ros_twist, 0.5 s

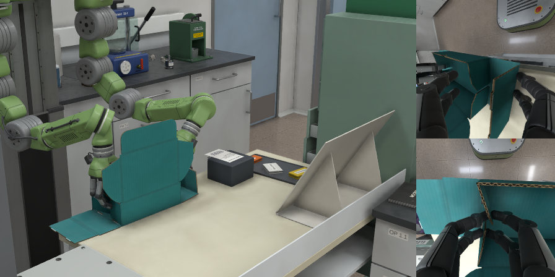R 485 -108 865, 9 -1 -100, 2 100 0, 0, tips 19 1 141, 18 16 142, -18 4 142, -18 -11 142. L 473 145 881, -5 -65 -76, 6 76 -65, 103, tips 19 62 146, 18 -58 146, -18 -58 147, -18 62 146. Base. Camera 1728 -1087 1607, -62 71 -33, 75 66 0

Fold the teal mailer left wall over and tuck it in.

right_twist: {linear: {x: 0.000, y: 0.001, z: 0.000}, angular: {x: 0.00, y: 0.00, z: 0.00}}
right_gripper: {position: 0.000}
right_thumb: {thumb_x: 0.000, thumb_y: 0.000, thumb_z: 0.000}
right_index: {index_x: 0.000, index_y: 0.000, index_z: 0.000}
right_middle: {middle_x: 0.000, middle_y: 0.000, middle_z: 0.000}
right_ring: {ring_x: 0.000, ring_y: 0.000, ring_z: 0.000}
left_twist: {linear: {x: -0.003, y: -0.022, z: 0.020}, angular: {x: 0.05, y: -0.01, z: 0.00}}
left_gripper: {position: 0.091}
left_thumb: {thumb_x: -0.002, thumb_y: -0.009, thumb_z: 0.001}
left_index: {index_x: 0.000, index_y: 0.000, index_z: 0.000}
left_middle: {middle_x: 0.000, middle_y: 0.000, middle_z: 0.000}
left_ring: {ring_x: 0.000, ring_y: -0.008, ring_z: 0.001}
cmd_vel: {linear: {x: 0.000, y: 0.000}, angular: {z: 0.000}}
